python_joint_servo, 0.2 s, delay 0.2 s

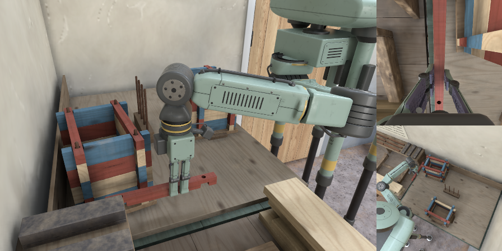R joints -75 102 80 99 -103 -97 -26, 689 207 924, 1 0 -100, 0 -100 0, 19. Torso joints 616. Base. Camera 843 673 1340, -32 -82 -47, -93 36 1
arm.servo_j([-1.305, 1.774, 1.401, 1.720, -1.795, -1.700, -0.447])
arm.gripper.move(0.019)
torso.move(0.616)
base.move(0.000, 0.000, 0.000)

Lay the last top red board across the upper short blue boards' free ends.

arm.servo_j([-1.275, 1.911, 1.265, 1.631, -1.938, -1.831, -0.430])
arm.gripper.move(0.009)
